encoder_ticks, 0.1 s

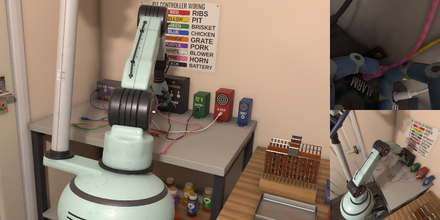R joints -19 36 84 -2 31 -94, 597 221 32, 31 14 -94, -40 92 1, 7, tips 0 -17 134, 3 7 130, -8 6 130. Torso joints 237. Base. Camera -882 -491 529, 87 39 -30, 42 -90 4
1831,2459,3004,2026,2403,980,7,0,-17,134,3,7,130,-8,6,130,237,0,0,2048

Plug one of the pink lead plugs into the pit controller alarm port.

1830,2452,3015,2025,2395,978,26,0,-22,133,19,13,133,-18,10,132,237,0,0,2048
